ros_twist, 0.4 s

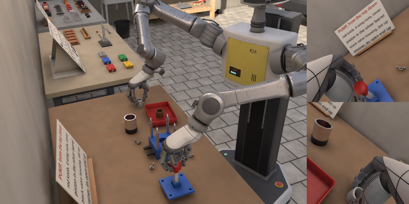R 520 -328 37, 0 0 -100, 93 -37 0, 26, tips 15 26 134, 25 63 136, 7 73 135, -11 62 132. L 788 197 122, 0 0 -100, -93 37 0, 28, tips 15 -27 134, 25 -72 135, 7 -71 135, -11 -47 60. Camera 1304 718 785, -55 -66 -51, -75 66 -5

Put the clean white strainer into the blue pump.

right_twist: {linear: {x: 0.001, y: 0.002, z: 0.040}, angular: {x: 0.00, y: 0.00, z: 0.00}}
right_gripper: {position: 0.009}
right_thumb: {thumb_x: 0.000, thumb_y: 0.012, thumb_z: -0.003}
right_index: {index_x: -0.001, index_y: -0.008, index_z: -0.003}
right_middle: {middle_x: 0.000, middle_y: -0.003, middle_z: -0.001}
right_ring: {ring_x: 0.000, ring_y: -0.005, ring_z: -0.002}
left_twist: {linear: {x: 0.000, y: 0.000, z: 0.000}, angular: {x: 0.00, y: 0.00, z: 0.00}}
left_gripper: {position: 0.013}
left_thumb: {thumb_x: 0.000, thumb_y: 0.000, thumb_z: 0.000}
left_index: {index_x: 0.000, index_y: 0.000, index_z: 0.000}
left_middle: {middle_x: 0.000, middle_y: 0.000, middle_z: 0.000}
left_ring: {ring_x: 0.000, ring_y: 0.000, ring_z: 0.000}
